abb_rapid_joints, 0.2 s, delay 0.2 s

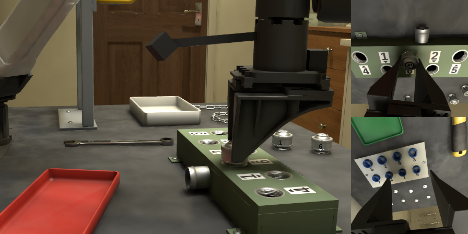R joints 1 25 75 80 89 -2, 397 -296 117, 0 1 -100, -4 100 1, 75. L joints 38 44 58 78 90 29, 379 27 58, 0 0 -100, 15 99 0, 31. Camera 216 -499 206, 17 96 -20, 99 -17 2
T_ROB_R: MoveAbsJ [0.6,24.6,75.4,80.2,89.4,-1.6], vmax, fine, tool0;
T_ROB_R: g_MoveTo 75.0;
T_ROB_L: MoveAbsJ [37.6,44.3,57.5,77.9,90.1,29.0], vmax, fine, tool0;
T_ROB_L: g_MoveTo 30.8;

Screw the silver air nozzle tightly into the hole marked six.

T_ROB_L: MoveAbsJ [42.1,45.8,54.9,79.1,89.9,-14.8], vmax, fine, tool0;
T_ROB_L: g_MoveTo 27.5;
